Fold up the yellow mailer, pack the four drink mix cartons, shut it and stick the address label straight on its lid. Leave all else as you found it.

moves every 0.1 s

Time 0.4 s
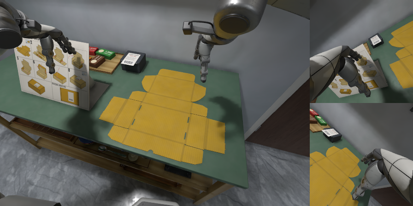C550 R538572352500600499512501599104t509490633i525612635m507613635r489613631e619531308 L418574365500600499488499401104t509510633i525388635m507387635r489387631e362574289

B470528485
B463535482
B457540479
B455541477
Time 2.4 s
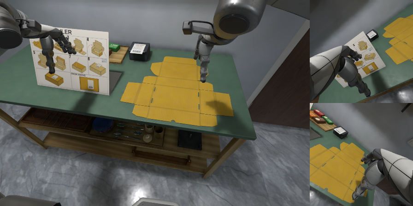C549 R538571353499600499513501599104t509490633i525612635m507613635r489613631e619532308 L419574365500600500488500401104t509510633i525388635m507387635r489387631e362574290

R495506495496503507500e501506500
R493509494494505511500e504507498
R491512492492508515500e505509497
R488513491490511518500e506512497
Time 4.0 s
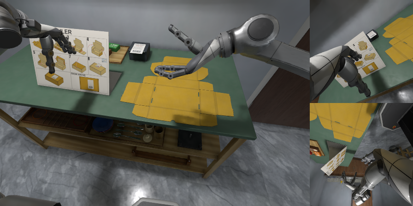C549 R510558355409484537471590467104t509490633i525612635m506613635r489613631e632557297 L419573365500600500488500401104t509510633i525388635m507387635r489387631e362573290

R520450542446534547500e506516490
R530458545445531547500e505514491
R538470548445530547500e503514493
R543486548445528545500
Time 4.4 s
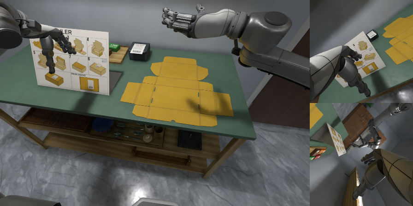C549 R525540380457496590410496457104t509490633i525612635m506613635r489613631e634561293 L419574366500600500488500401104t509510633i525388635m507387635r489387631e362573290

R544501544446526543500
R543512539448525540500e499511498
R539520533451522537500e498509500
R532526525453519533500e496510502
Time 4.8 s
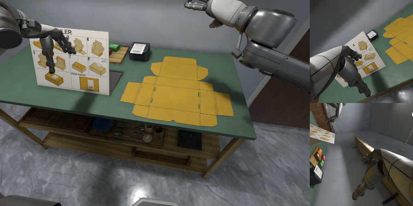C549 R541547395475543587422438508104t509490633i525612635m506613635r489613631e635563292 L418574365500600500488500401104t509510633i525388635m507387635r489387631e362573290

R525527517456517529500e495508504
R518528508458515525500e495507504
R514529501460513522500e496504504
R512530493460513519500e497499504
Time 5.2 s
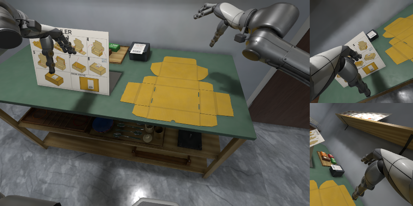C549 R550564398465580548460441570104t509490633i525612635m506613635r489613631e634565293 L419574365500600500488500401104t509510633i525388635m507387635r489387631e362573290

R515531483459514513500e500496501
R521528475462514506500e503490499
R527524471467514499500e507486495
R532518470473514493500e508483494
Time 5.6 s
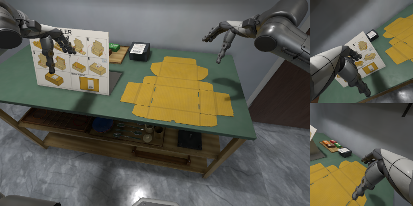C549 R560577386464593509483484597104t509490633i525612635m506613635r489613631e635562291 L418574365500600500488500401104t509510633i525388635m507387635r489387631e362573290

R535513471478514490500e508484493
R536509473482513488500e507483494
R535505475486512488500e506486494
R533502478488511488500e505487495
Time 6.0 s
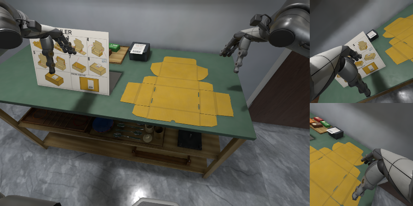C549 R573581375477597492500508600104t509490633i525612635m506613635r489613631e639556287 L418574365500600500488500401104t509510633i525388635m507387635r489387631e362574290

R528500480490509490500e504488496
R523499483492508491500e503490497
R519498487494506492500e501493499
R514498490496504495500
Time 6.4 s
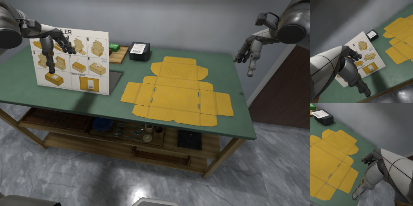C549 R584581368487598482514520597104t509490633i525612635m506613635r489613631e641552285 L418574366500600500488500401104t509510633i525388635m507387635r489387631e362573290

R508498494498502497500
R504500497499501498500
R501499499
hold
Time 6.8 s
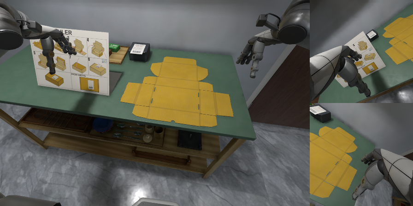C549 R586582366489597480517521596104t509490633i525612635m506613635r489613631e642552284 L419574366500600500488500401104t509510633i525388635m507387635r489387631e362574290

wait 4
R500498498
hold
hold
hold
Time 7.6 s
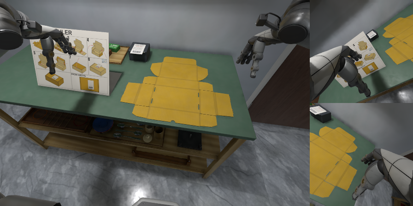C549 R586581366490598481517521596104t509490633i525612635m506613635r489613631e642551284 L418574366500600500488500401104t509510633i525388635m507387635r489387631e362574290

R500510503t500502501i500497501m500497500r500497500 L514512504498504499500t500497501i500503501m500503500r500503500
R499521508t501506501i500494501m500494500r500494500 L529525511496508497500t501494501i500506501m500506500r500506500
R499528512t501509500i500491500m500491500r500491500 L540533517495511496500t501491500i500509500m500509500r500509500
R498528512t502510500i500490499m500490500r500490500 L546535519495511496500t502490500i500510500m500510500r500510500e529525528
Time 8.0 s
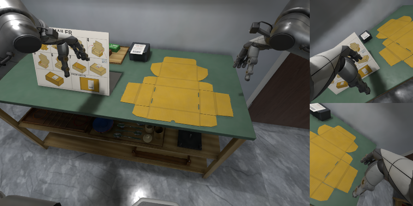C549 R586589369490597480517521596094t510496634i525605636m506607635r489607631e640556286 L429583370503600494478495403093t510504634i525395636m506393635r489393631e367579296

R498530511t502510500i500491499m500489500r500489500 L549536520496509497500t502491499i500509499m500511500r500511500
R498532512t502510500i500491500m500489500r500489500 L550534521498508498500t502491500i500510500m500511500r500511500
R498533513t502510500i500490500m500489500r500489500 L550532523500505499500t502490500i500510500m500511500r500511500
R497534513t502510500i500494500m500489500r500490500 L549532525501502499500t502489500i500510500m500510500r500510500
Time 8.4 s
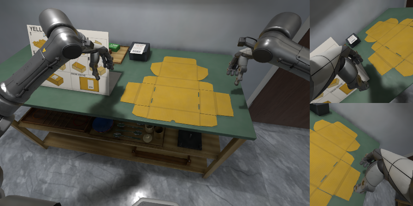C549 R585602375490597480517522596068t512509634i525593635m506593635r489593631e637563288 L450598379505599489467491406068t512492634i525407636m506407635r489407631e381588308

R497534513t501504500i500495500m500495500r500495500 L547533528501499500500t500490500i500504500m500502500r500505500
R497533513t501504500i500495500m500496500r500497500 L545534531500496501500t500501500i500500499m500501500r500501500
R498531512t500503500i500497500m500499500 L540536534498493502500t500501500i500502500m500502500r500502500
R498527511t501513499i500492500m500496499 L535538535496491502500t500495500i500504500m500502500
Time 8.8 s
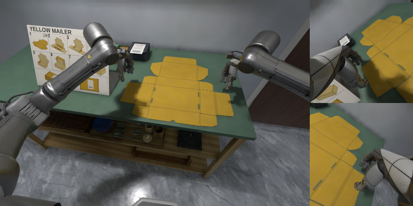C550 R583617381489597480517522596055t513515634i525587635m506586635r489587631e633571291 L469613392504599486472488405058t513486634i525412635m506412635r489412631e400594319

R497524510t500501500i500499500m500499500r500499500e491511506 L526538532494490502500t501480497i499511499m500505499
R497522508 L517533526494492502500t500499500i500501500m500501500
R498513504 L508519514497495501500
Rm500501500 L502506504
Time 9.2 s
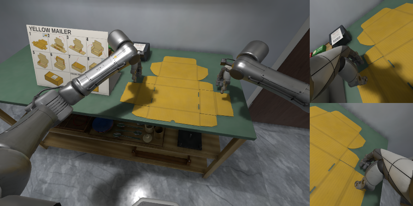C550 R582626384489597480516522596052t513517634i525585635m506585635r489586631e630575292 L477626403503597477483478404048t514480634i524416635m506414635r489414631e414594324

hold
hold
hold
hold
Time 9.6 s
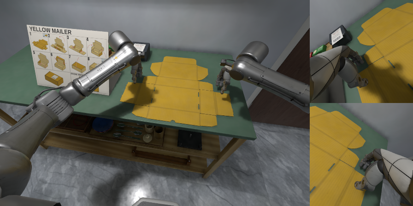C550 R583626385490598481517521596053t513516634i525586635m506586635r489586631e630575293 L477626403503598478483479404053t513484634i525415635m506414635r489414631e414595325

L499499499
R499499500 L498498499
hold
hold
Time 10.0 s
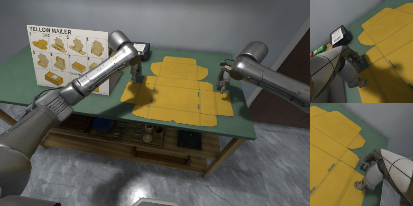C550 R583626385490598480517521596053t513516634i525586635m506586635r489586631e630575293 L477626403503598478483479404053t513484634i525415635m506414635r489414631e414595325

hold
R499509498 L501509498
R499518498 L501518497
R499518499 L500519497
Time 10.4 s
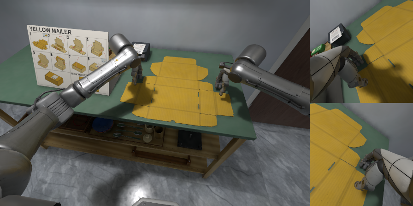C549 R582630385489597480517521596053t513516634i525586635m506586635r489586631e629577292 L477630403503598478483479404053t513484634i525415635m506414635r489414631e414597324

R500512499 L500512498
R500506498 L500506499
hold
hold
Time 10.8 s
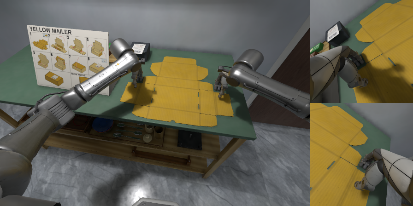C549 R583633385490598481517521596053t513516634i525586635m506586635r489586631e629579292 L477633403503598479483480404053t513484634i525415635m506415635r489414631e414598323

Rm500500501
R499501498 L500501497
R497501495 L500502493
R495502490 L500503489
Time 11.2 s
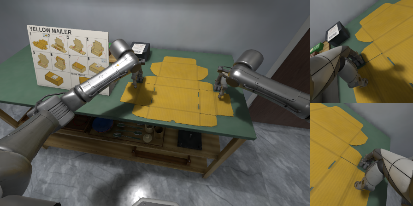C549 R582633384490598481517520596053t513516634i525586635m506585635r489586631e629579292 L477633402503598479483480403053t513484634i525415635m506414635r489414631e414599322

R495503487 L499503485
R496502484m500501501 L498502484m500499501
R496502481 L497502481m500499502
R496503477 L496503477
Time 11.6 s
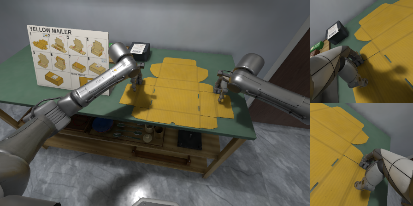C549 R581633379490598482517520597053t513516634i525586635m506586635r489586631e631580288 L477633396503598480483481403053t513484634i525415635m506414635r489414631e411601319

R496503475 L495503475
R496503476 L495503476m501501501
R496503480 L496504480
R497502484 L497504484m500502501
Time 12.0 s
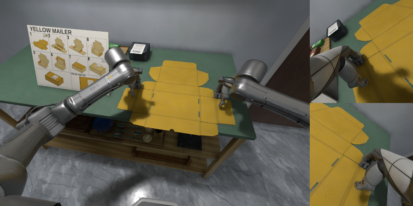C549 R579633369490598482517519597054t513516634i525586635m506586635r489586631e635581283 L475633387504598480483481403054t513484634i525415635m507413635r489414631e406605315

R498502490 L498503489
R499500495 L499501495m499503501
R501491502m500500501 L499492502
R503482506m500499501e500487508 L499483507
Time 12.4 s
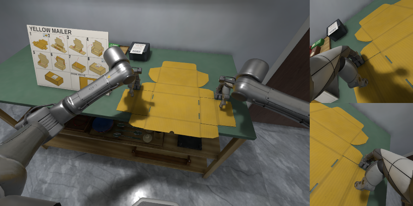C549 R579631369490598481517521596054t513516634i525586635m506587636r489586631e636580282 L475631386503598479483480404053t513484634i525415635m506415636r489414631e406604314

R503484505m500499500e500488507 L499484506m500500499
R501493501 Lm500499499
Rm500500499
L500499499
hold
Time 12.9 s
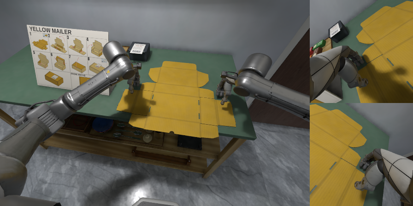C549 R580628370490598480517521596053t513516634i525586635m506586635r489586631e636577284 L475628387503598478483479404053t513484634i525415635m506415635r489414631e406602316

hold
hold
L500499498
hold
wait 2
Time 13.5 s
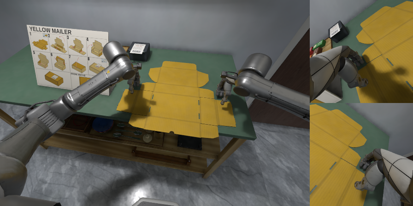C549 R580628370490598481517521596053t513516634i525586635m506586635r489586631e636577284 L475628387503598478483479404053t513484634i525415635m506415635r489414631e406602316

R497484498495508509500t501503500i500497500m500497500r500497500 L515498486512499491500
R494470497489516519500t501507500i500493500m500493500r500493500 L530497471524498482500
R483466496485521521500t502510500i500490500m500490500r500490500 L532493457530498478500
R472472497483524519500t500504500i500498500m500499500r500495500 L528490449532498478500
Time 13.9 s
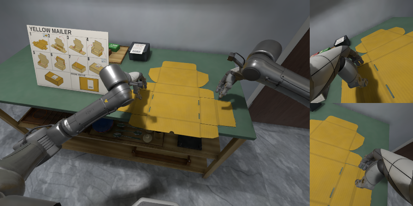C549 R573618368461587471531542585038t514524634i525578635m506578635r489578631e636575286 L487626376527595512485517403053t513484634i525415635m506414635r489414631e403616302

R461479499482527516500t501516497i499492499m500496499r500496500 L520488441533498479500
R454486500482528513500t500499500i500498500m500498500 L513488434532498481500e507551398
R449495501482529509500t499498500i500499500m500499500 L507489429530499485500e510539389
R447503502483530504500t500508498i500494499m500497499 L504494428527501490500e514525385
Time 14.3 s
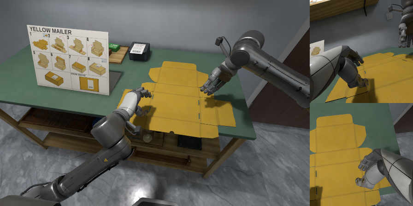C549 R553613369434571473552568552034t515526633i524575635m506577635r489576631e627577296 L492620350546572552496560420053t513484634i525415635m506414635r489414631e406637261

R448513504485532500500t500499500i501500500m500499500 L507507431522503494500e520513386
R451521504487532496500t500503500i500498500 L514521438517505497500e531502391
R459528505490530493500t499494502i500503501m500500501 L525534454511507500500
R468531505493526492500 L531540471505508502500
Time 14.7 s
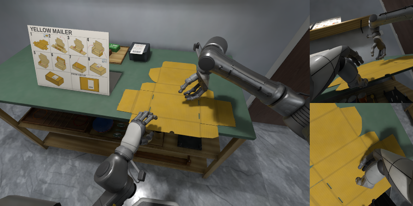C549 R533623372431572492571570511030t515528634i525574635m506575635r489576631e611583307 L500629328551558563492576435053t513484634i525415635m506414635r489414631e419640217

R483526503497516494500 L523531495502506501500
R494518501e492505503 L511517513
R499514500500501499500 L504509521
R499511499 L503506520
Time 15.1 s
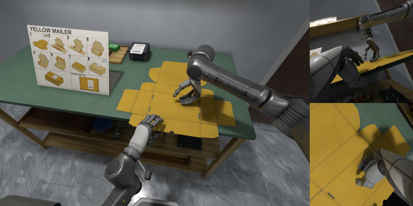C549 R531631373433575497574567503031t515527634i525574635m506573634r489576631e605586309 L505637334554558561490577437053t513484634i525415635m506414635r489414631e429641215

R500507498 L502503512
hold
Rm500506502 L499500500
Rm500508503
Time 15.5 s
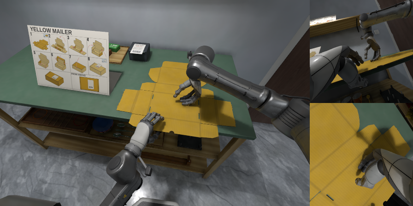C549 R531631373434575497575566503029t515526634i524574635m506570634r489576631e605586309 L505637336554558561490577437053t513484634i525415635m506414635r489414631e429642218

Ri501502500m500509503
Rm500510503
Rm500510503 L501495502499500501500
Rm500511503 L501486505
Rm500512503 L500478508496500500500
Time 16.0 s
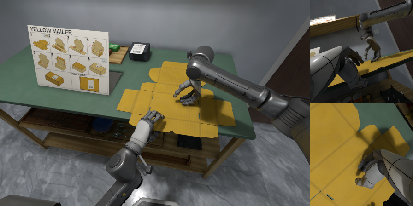C549 R531631374434575497575566503030t515526634i525574635m506570634r489576631e604586310 L506635337553559561489576436053t513484634i525415635m506414635r489414631e425643224

Rm500513503 L500476508491500501500
Rm500513503 L501477509487500502500
Rm500514503 L502478512484500503500e478491571
L504479516481500504500t501494500e490489574
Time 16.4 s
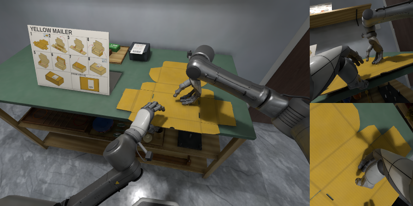C549 R531631374435576498576565503030t515526634i525575635m507571634r489576631e605586310 L506626341552569550488563424059t512490634i525415635m506414635r489414631e411641250

Ri499501501m500516504 L504482520480500505500t501492500e501488573
L505486523479500505500t502490500e509486569
Rm500516504 L505490525478500505500t502489500e513483565
Rm500516503 L505493525479500504500t502488500e514481558
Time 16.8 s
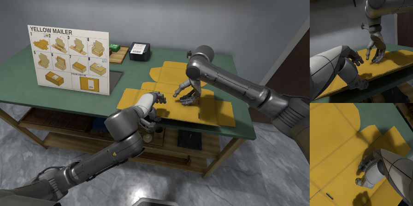C549 R531631374435576497575565503031t515526634i524575636m507573636r489576631e605586310 L508622349548584525484536408059t512490634i525415635m506414635r489414631e413635278

Rm500516502 L505496526481500504500t502487500
Rm499516502 L505498526484499503500t502487500
Rm499516502 L505501525487499502500t502487500
Ri501500499m499517502 L504505524491499502500
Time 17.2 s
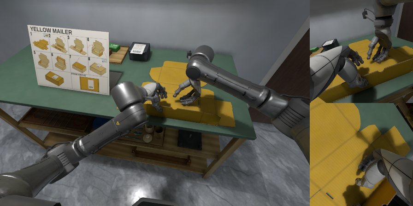C549 R531631374434575498575566503032t515526634i524575636m507573635r489576631e605586310 L509622358544590503483512402054t513485634i525415635m506414635r489414631e418628295

L504508523493499501500
L504511522494499500500
Rm499517503 L504514520495500500500t502491499
L503512515497499501500
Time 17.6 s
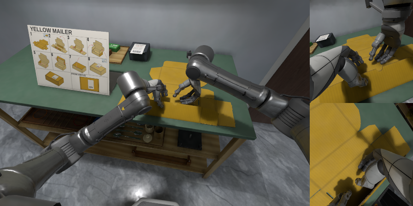C549 R531631374434575498575566504032t515526634i525575635m507574635r489576631e605586310 L511627366542591494482501402054t513484635i525415635m506414635r489414631e421625300

Rm499517503 L501508509499499500500t502490499
Rm499517503 L500506505500499500500t502487499
Lt502486498
Rm498517503 Lt503485498
